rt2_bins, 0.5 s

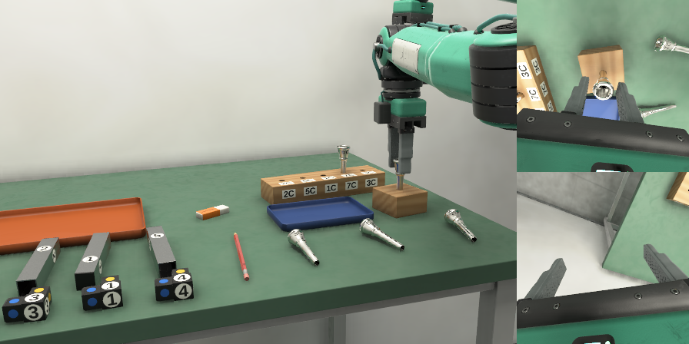R 667 -28 267, 2 3 -100, 8 100 4, 110. L 528 321 89, -1 0 -100, -71 70 1, 39. Camera 140 1192 319, 62 -75 -25, -78 -63 -3

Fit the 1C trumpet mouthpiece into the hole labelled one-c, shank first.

0 128 128 128 128 128 128 0 128 128 130 128 127 128 255
